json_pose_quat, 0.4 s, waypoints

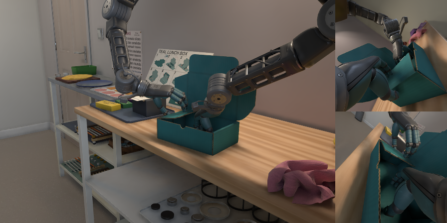R -24 -34 877, 12 -4 -99, 39 92 1, 68, tips 10 7 124, 20 90 125, 4 89 125, -12 90 122. L -21 112 944, 52 -29 -80, -32 81 -50, 50, tips 15 -15 125, 20 -81 125, 4 -79 125, -12 -80 122. Base. Camera -777 -700 1250, 64 72 -27, 75 -66 0
{"right": {"position": [-0.024, -0.034, 0.877], "rotation": [0.062, 0.199, 0.978, -0.007], "gripper": 0.068, "thumb": [0.010, 0.007, 0.124], "index": [0.020, 0.090, 0.125], "middle": [0.004, 0.089, 0.125], "ring": [-0.012, 0.090, 0.122]}, "left": {"position": [-0.021, 0.112, 0.944], "rotation": [0.232, -0.225, 0.922, -0.212], "gripper": 0.050, "thumb": [0.015, -0.015, 0.125], "index": [0.020, -0.081, 0.125], "middle": [0.004, -0.079, 0.125], "ring": [-0.012, -0.080, 0.122]}, "base": [0.000, 0.000, 0.000]}

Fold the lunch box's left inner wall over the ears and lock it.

{"right": {"position": [-0.020, -0.043, 0.861], "rotation": [0.068, 0.200, 0.977, -0.015], "gripper": 0.067, "thumb": [0.015, 0.006, 0.125], "index": [0.021, 0.088, 0.125]}, "left": {"position": [-0.017, 0.107, 0.931], "rotation": [0.218, -0.153, 0.961, -0.075], "gripper": 0.051, "index": [0.021, -0.080, 0.125]}}
